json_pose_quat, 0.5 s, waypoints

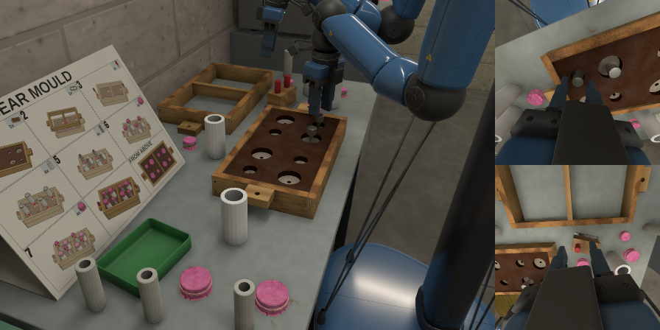R 474 -214 176, 15 0 -99, 1 -100 0, 44. L 302 -42 95, 0 -1 -100, 58 81 -1, 36. Base. Camera 248 925 555, 20 -81 -55, -97 -24 0
{"right": {"position": [0.474, -0.214, 0.176], "rotation": [0.000, 0.997, 0.004, 0.075], "gripper": 0.044}, "left": {"position": [0.302, -0.042, 0.095], "rotation": [0.000, -0.305, -0.952, 0.003], "gripper": 0.036}, "base": [0.000, 0.000, 0.000]}

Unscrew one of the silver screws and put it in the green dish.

{"right": {"position": [0.474, -0.213, 0.175]}, "left": {"position": [0.302, -0.042, 0.063]}}
